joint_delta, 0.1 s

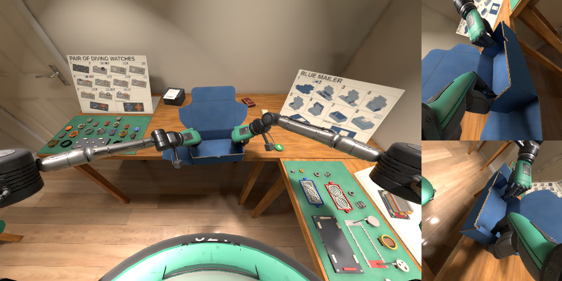R joints 60 42 -80 79 96 -46 -69, 516 -129 916, 24 -5 -97, 2 100 -4, 2, tips 15 30 124, 18 49 121, 7 45 58, -10 43 56, -22 42 51. L joints 59 45 -90 94 41 -20 1, 519 78 916, 42 0 -91, -41 89 -19, 0, tips 16 -42 123, 17 -53 125, 6 -45 63, -10 -43 56, -22 -42 51. Torso joints 393. Base. Head 0 48. Camera 78 2 1450, 66 0 -75, 0 -100 0

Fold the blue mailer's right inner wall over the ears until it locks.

R479484508455532498450498t503534486i502488493m500499504r500499500l500500500 L497492497486501506498500t500501500i500499500m500500500r500500500l500500500 T499 B500500500
